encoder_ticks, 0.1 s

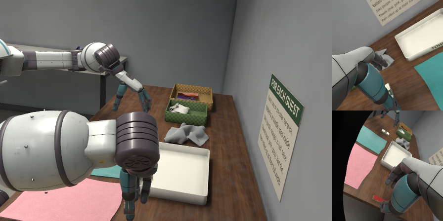R joints 122 41 -72 53 114 -92 -74, 894 -333 936, -1 -1 -100, 1 100 -1, 49, tips 21 23 153, 30 93 154, 6 93 155. L joints 109 67 -62 123 60 -85 58, 705 306 940, 0 0 -100, -99 -12 0, 116, tips 21 10 153, 30 -126 155, 6 -126 155. Torso joints 291. Base. Camera 1032 -949 1402, -13 93 -33, 98 17 9
3434,2510,1233,2655,3345,998,1206,49,21,23,153,30,93,154,6,93,155,3288,2812,1346,3445,2727,1084,2712,116,21,10,153,30,-126,155,6,-126,155,291,0,0,2048

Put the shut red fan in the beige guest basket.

3428,2503,1233,2645,3341,1003,1199,47,21,26,153,30,91,154,6,90,155,3276,2824,1345,3440,2721,1100,2707,115,21,10,153,30,-125,155,6,-126,154,291,0,0,2048
